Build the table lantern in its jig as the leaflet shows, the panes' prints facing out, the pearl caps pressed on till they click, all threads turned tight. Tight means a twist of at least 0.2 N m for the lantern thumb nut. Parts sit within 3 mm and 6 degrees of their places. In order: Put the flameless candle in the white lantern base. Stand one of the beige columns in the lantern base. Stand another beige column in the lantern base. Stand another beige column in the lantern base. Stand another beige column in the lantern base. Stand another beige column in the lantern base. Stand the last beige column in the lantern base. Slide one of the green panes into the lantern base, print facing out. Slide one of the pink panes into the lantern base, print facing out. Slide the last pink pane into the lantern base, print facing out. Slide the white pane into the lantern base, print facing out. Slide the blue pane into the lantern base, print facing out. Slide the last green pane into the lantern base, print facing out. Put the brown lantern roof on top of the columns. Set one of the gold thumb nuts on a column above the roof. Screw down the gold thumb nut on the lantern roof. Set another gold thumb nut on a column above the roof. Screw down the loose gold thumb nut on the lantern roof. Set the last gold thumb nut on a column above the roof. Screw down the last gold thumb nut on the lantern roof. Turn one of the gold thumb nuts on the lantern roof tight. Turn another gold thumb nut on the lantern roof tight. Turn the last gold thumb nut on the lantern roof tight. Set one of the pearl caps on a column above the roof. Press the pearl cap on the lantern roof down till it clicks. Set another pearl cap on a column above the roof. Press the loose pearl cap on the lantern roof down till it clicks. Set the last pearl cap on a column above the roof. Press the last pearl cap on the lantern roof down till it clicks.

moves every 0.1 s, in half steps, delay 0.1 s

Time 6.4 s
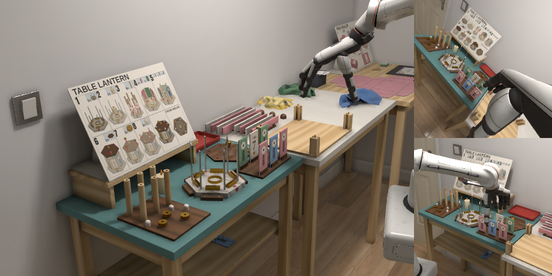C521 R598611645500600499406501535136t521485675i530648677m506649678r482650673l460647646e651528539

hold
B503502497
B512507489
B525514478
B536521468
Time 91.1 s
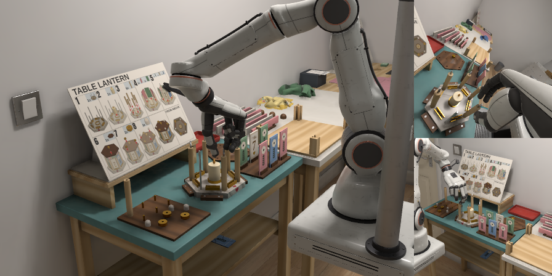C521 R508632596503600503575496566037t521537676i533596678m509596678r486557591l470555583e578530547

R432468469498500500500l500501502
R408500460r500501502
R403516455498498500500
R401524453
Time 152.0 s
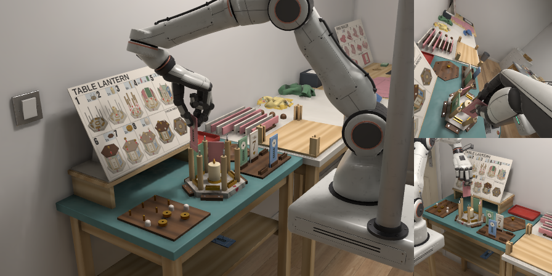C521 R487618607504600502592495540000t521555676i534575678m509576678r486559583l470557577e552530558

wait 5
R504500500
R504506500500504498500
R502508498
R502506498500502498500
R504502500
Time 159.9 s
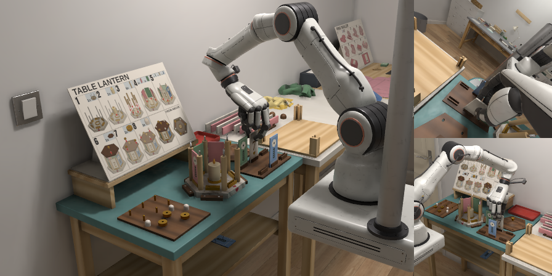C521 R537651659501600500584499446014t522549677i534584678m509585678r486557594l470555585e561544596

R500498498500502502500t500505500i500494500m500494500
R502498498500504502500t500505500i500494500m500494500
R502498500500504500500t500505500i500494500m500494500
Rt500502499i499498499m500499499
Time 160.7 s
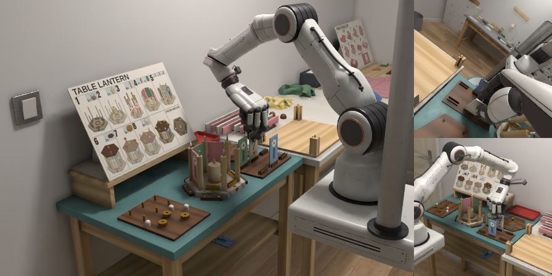C521 R537651660501600500582500443000t522556676i534577678m509577677r486557590l470555582e561545597

R500498498r500500496l501501496
Rr500500496
Rr500501496l500501497
Rr500501496l500501497
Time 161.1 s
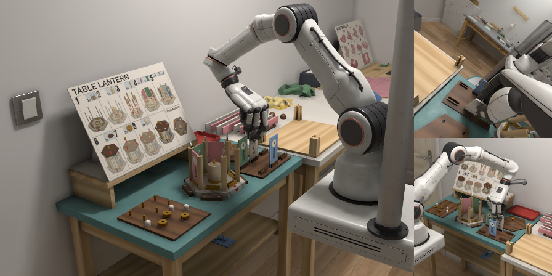C521 R537651660501600500582499443000t522556676i534577678m509577677r486557586l470556578e561545597

hold
Rr500501496l500501497
R500496498
hold
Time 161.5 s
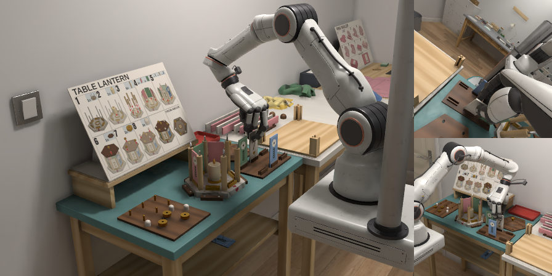C521 R537651659501600500582499443000t522556676i534577678m509577677r486559581l469558574e561545597

R500498498r499502498l500501498
hold
hold
hold
Rr500501500l501500502
hold
hold
Rl501500502
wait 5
R500468498
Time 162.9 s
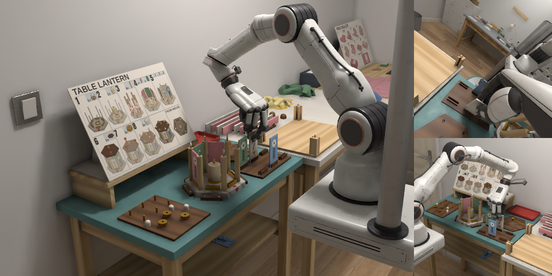C521 R537651659501600500582499443000t522556676i534577678m509577677r486561580l469559575e561545597

R500436498
R502412498
R502402496
R500394496
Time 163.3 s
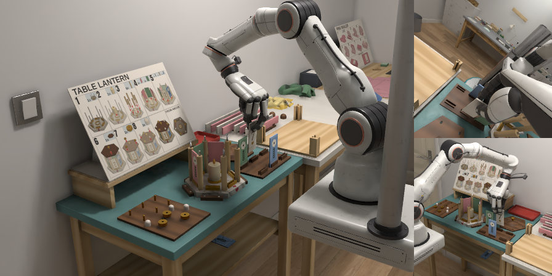C521 R537637659500600500582500443000t522556676i534577678m509577677r486561580l469559575e564540593

R497398488
R486410465
R476428438
R468452416498502496500
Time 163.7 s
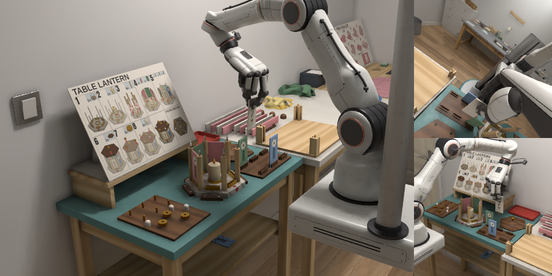C521 R535616654500600500582500443000t522556676i534577678m509577677r486561580l469559575e566534586

R464468403
R461478399496502496500
R463478397
R463478397494502498500
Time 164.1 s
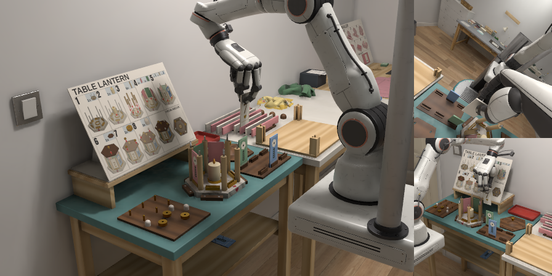C521 R528610637502600500581499442000t522556676i534577678m509577677r486561580l469559575e566529577

R463478399
R461480399496502498500
R464488403496502498500
R473520426
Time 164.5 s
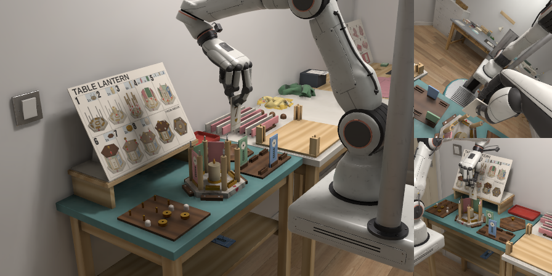C521 R519605615503600499581497441000t522556676i534576678m509577677r486561580l469559575e567525568

R485554453496500500500
R493564478
R501552492
R502528498
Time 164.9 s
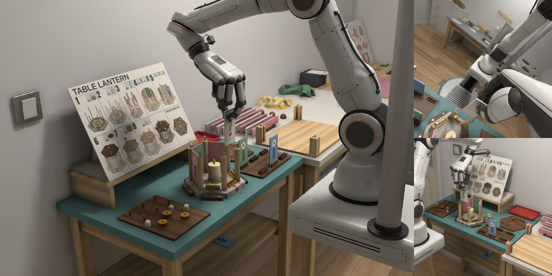C521 R514615604505600498581495441000t521556676i534576678m509577677r486561580l469559575e564526566

hold
hold
hold
hold
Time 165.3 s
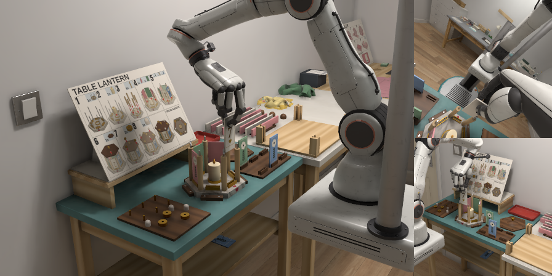C521 R514618603504600497581495441000t521556676i534576678m509577677r486561580l469559575e564526566

R504498500
hold
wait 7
R504502500
R504506500
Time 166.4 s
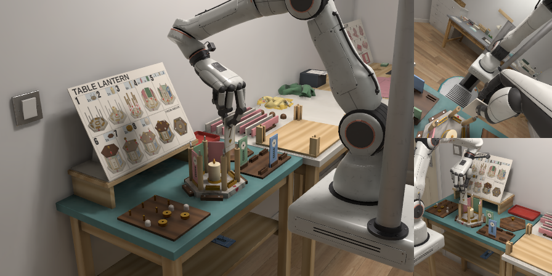C521 R515618604504600497581495441000t521556676i534576678m509577677r486561580l469559575e565526566

R502508500500502498500
R502506500
R502506500
R504504498
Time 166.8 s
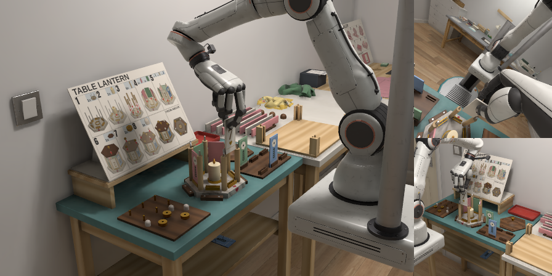C521 R515619604505600497580494440000t521556676i534576678m509577677r486561580l469559575e564526566

R504504498
R502506498
R502508500
hold
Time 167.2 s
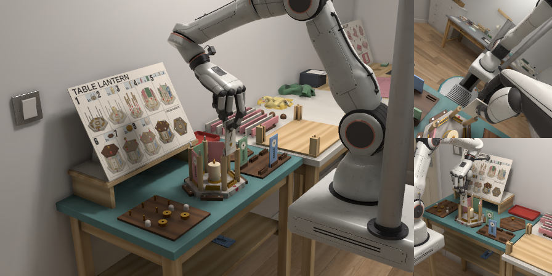C521 R515621603505600497580494440000t521556676i534577678m509577677r486561580l469559575e563526567

hold
hold
R502522498
R502550498
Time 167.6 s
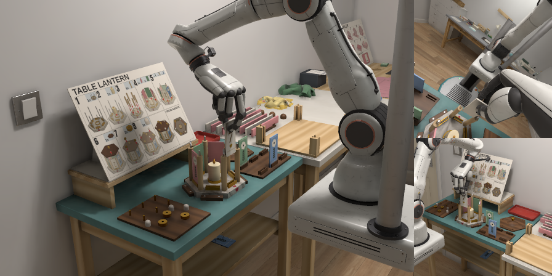C521 R515621604505600497580494440000t521556676i534576678m509577677r486561580l469559575e563526567

R502570500
R502576500
R504572500
R504558500
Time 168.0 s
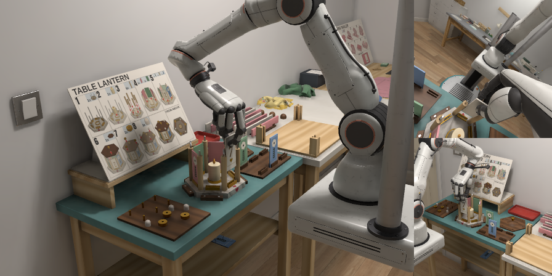C521 R515638603506600497580493440000t521556676i534576678m509577677r486561580l469559575e558531570

R502538500
R502522500
R502516498
R502516498
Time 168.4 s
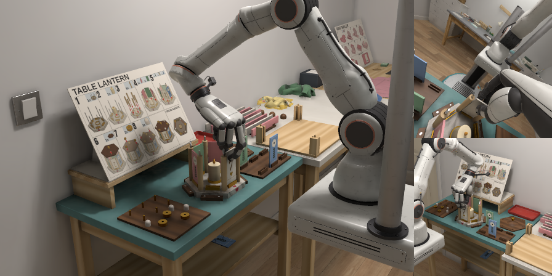C521 R515646604505600497580494440000t521556676i534576678m509577677r486561580l469559575e556532571

R502510500
hold
hold
hold
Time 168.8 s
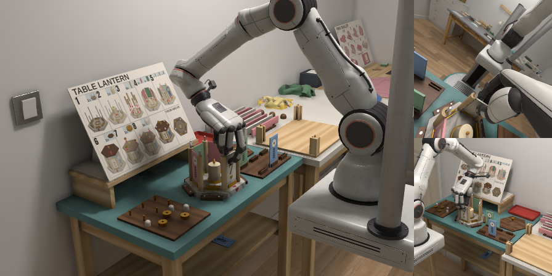C521 R515648603505600497580494440000t521556676i534576678m509577677r486561580l469559575e555533572

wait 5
Rt499494501i500502500m501502500l500499502
hold
Rt500493501i500502500m501503500
Rt500497500i500502500m499503500l500499501
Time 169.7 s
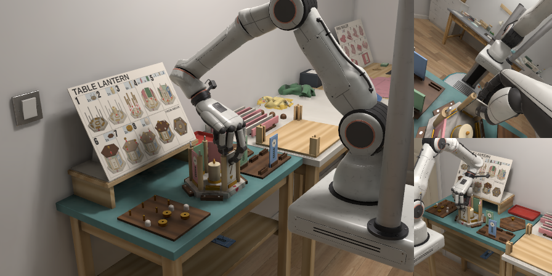C521 R515648603505600497580494440007t521550677i534578678m510579677r486561580l469558576e555533572

Rt500501500i499501500m499502500
Ri499501500l501499501
Rt500503499m499500500
Ri499501500
Rt500501500l501499501
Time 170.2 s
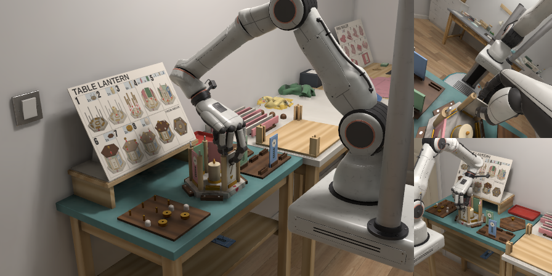C521 R515648603505600497580494440008t521551677i533580678m509581677r486561580l469557577e555533572

Rm499500500
Ri499500500
Rl501499501
R504494500t500497500i502503500m501503501r500498509l501500503
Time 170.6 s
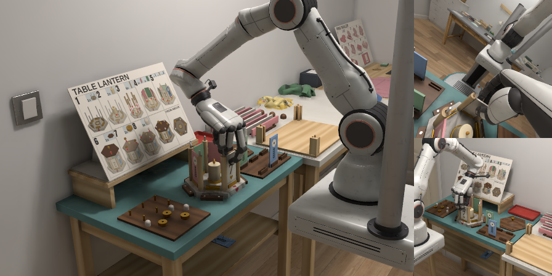C521 R515648603505600497580494440007t521552677i532580678m508581677r486561580l469556577e555533572

R504468500t500491500i502509500m501508501r500497509l501500503
R504438502t500490500i502510500m501510500r500498507l501500503
R515420515r500500503l501500502
R530422532502500500500m500503500r500500503l500500503
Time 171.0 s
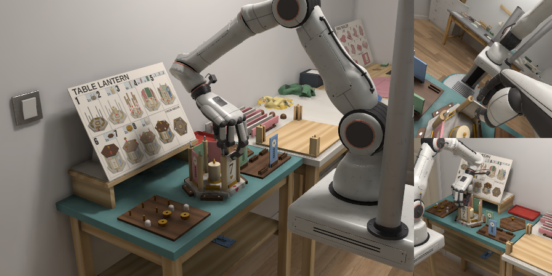C521 R515641604505600497580495440022t521545677i534588678m509588678r486558588l469556581e558530570

R550456555502498500500
R567496575502498500500r500500503l500500502
R576518585502500500500r500499502l501500501
R575520583502500502500r500499502
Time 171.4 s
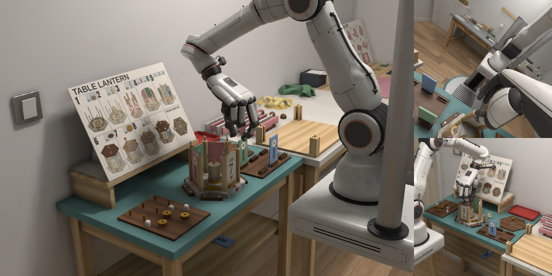C521 R527632617503600498581497441028t521542677i534591678m509591678r486558592l469556584e567527573

R575522583
R577524583504498500500
R575524581504498500500
R571520577504498500500
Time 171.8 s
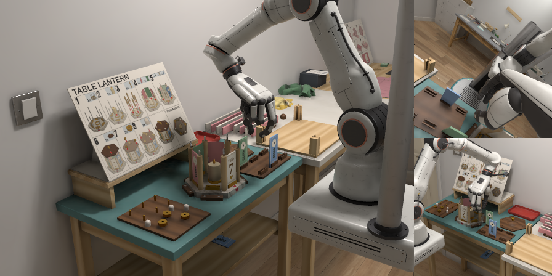C521 R543638635501600498581498442028t521542677i534591678m509591678r486557594l470556584e571529580

R558516564
R543512545504500500500
R522506524
R508500507
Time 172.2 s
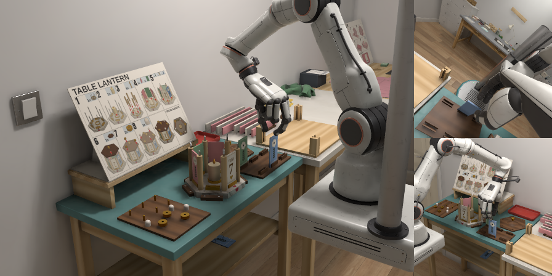C521 R553641648500600499581500442028t521542677i534591678m509591678r486557594l470556584e573531585

hold
hold
hold
hold
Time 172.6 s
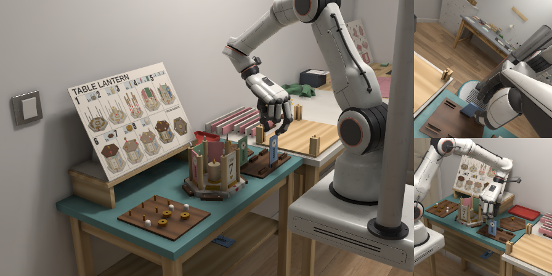C521 R554641648500600500581500442028t521542677i534591678m509591678r486557594l470556584e573531585

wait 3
R502520498500496500500t500503500i500498500m500497500
R500540498500494500500t500506500i500495500m500495500
R500546498500494500500m500495500
R500538500502494500500t500505500i500495500m500495500
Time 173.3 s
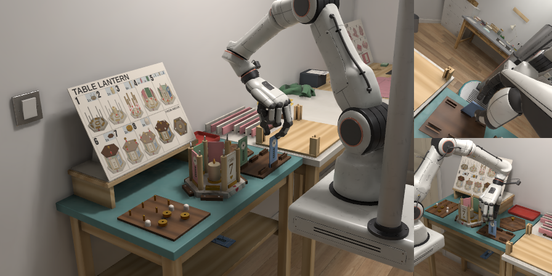C521 R554646648500600500583500444023t521544677i534589678m509589678r486557594l470556584e572532586

R502522498t500505500i500495500m500495500
Rt500505500i500495500m500495500
R502496498500502502500t500505500i500495500m500494500
Rt500505500i500495500m500495500
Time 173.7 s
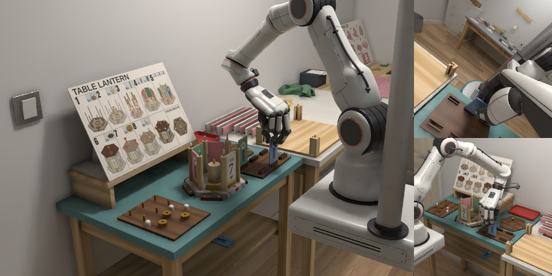C521 R554651648500600500584500446009t521552677i534581678m509581678r486557594l470556584e571533587

R500498498500504500500t500505500i500495500m500494500
Rt500505500i500494500m500495500
R502498498500502500500t500503499i499499499m500499499
R502500500500502500500t501507497i499498499m500498498r500500498l500500498
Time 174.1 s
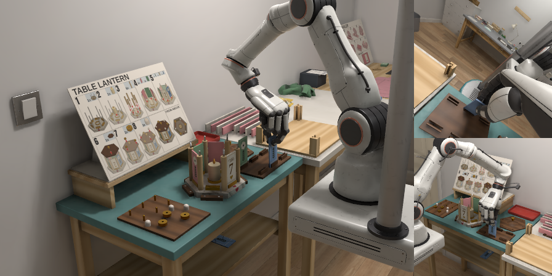C521 R553651648500600500583500444001t521554678i534577679m509577679r486557594l470556584e571533588

R502500500500504500500t501511496i498497498m500496497r500500496l501500496
Ri499495498r500500496
Rt501510497m499494497r500500496l501501496
Rr500500496l501501496
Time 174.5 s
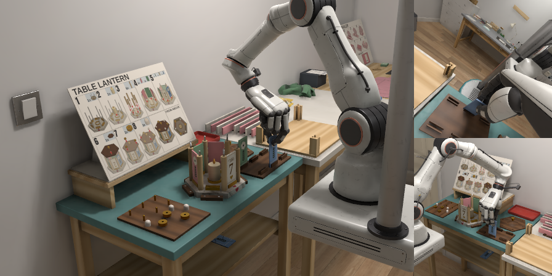C521 R554651648500600500582500442000t521556677i533577678m509577678r486557590l470556581e571533588

Rr500500496
Rm500495498r500501496l500501497
Rr499501497l502499501
Rl501500501
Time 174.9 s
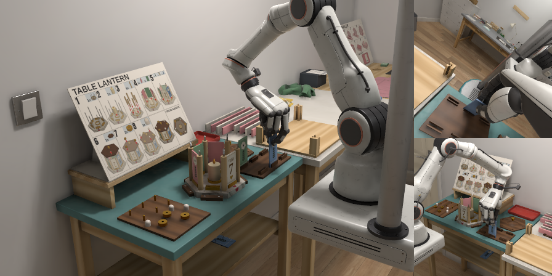C521 R554651648500600500582500442000t521556677i534577678m509577678r486558584l470557576e571533588

hold
Rl502500501
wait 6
R500468498
R498436496500498500500
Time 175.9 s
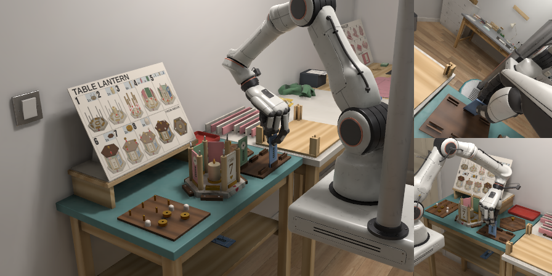C521 R554651648501600500582500442000t521556677i534577678m509577678r486558584l471556578e571533588

R485412485502488500500
R470408474500476498500
R449416458500460496500
R433432447500448496500
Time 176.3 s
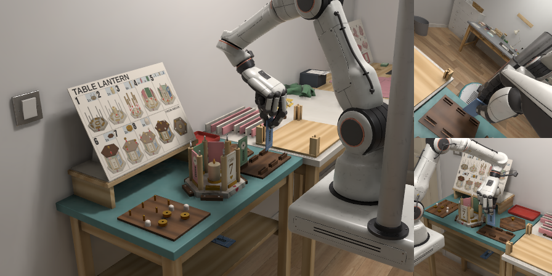C521 R547630643501600501591500458000t521556677i534577678m509577678r486558584l471556577e573526576

R426440439500442496500
R424440439498440496500
R424440439498438496500
R426446441498440496500
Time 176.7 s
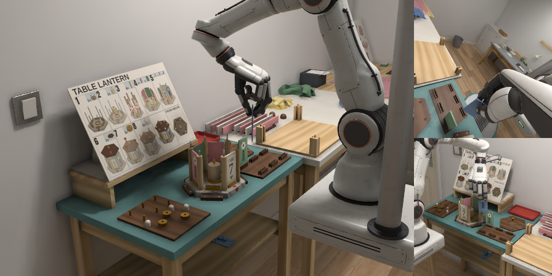C521 R530617631503600501600497503000t521556677i534577678m509577678r486558584l471556577e573522563

R430464443498444498500
R435488450498448498500
R460518467498466498500
R485538487498486500500
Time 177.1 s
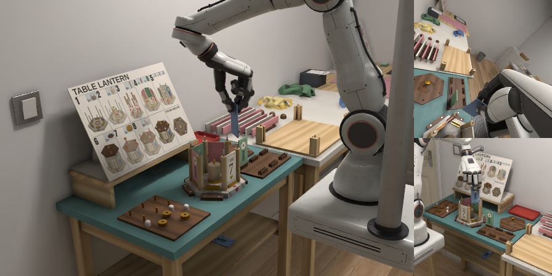C521 R518613621505600502593494537000t521556677i534577678m509577678r486558584l471556577e573520557

R500528498
R502508500
hold
hold
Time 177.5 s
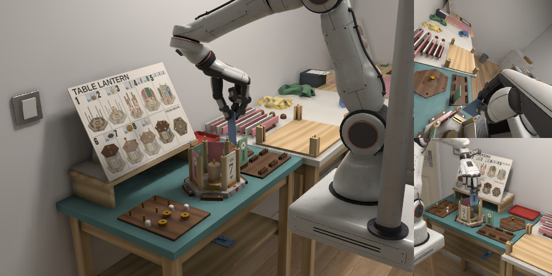C521 R516618620505600501592495540000t521556677i534577678m509577678r486558584l471556577e572521557

R504500500500500502500
hold
hold
hold
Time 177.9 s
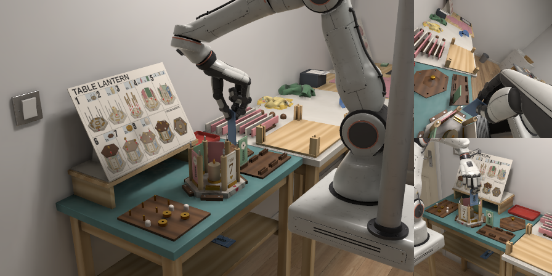C521 R517618620505600501592495540000t521556677i534577678m509577678r486558584l471556577e572521557

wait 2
R502502500498500502500
R504506500498500506500
R504506500498500504500
R504504500
R502504500
